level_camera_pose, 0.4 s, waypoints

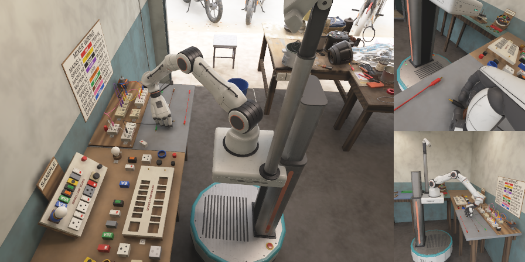R -172 1135 1206, 17 98 13, 26 8 -96, 7, tips 24 46 154, 26 87 155, 9 61 105, -14 57 94, -31 55 84. Base. Camera 1132, 0 71 71, 100 0 0
R457784552517598513526508404007t500500500i500500500m500500500r500500500l500500500 B500500500

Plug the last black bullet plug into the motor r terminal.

R457784552517598514526509404000t500506500i500496501
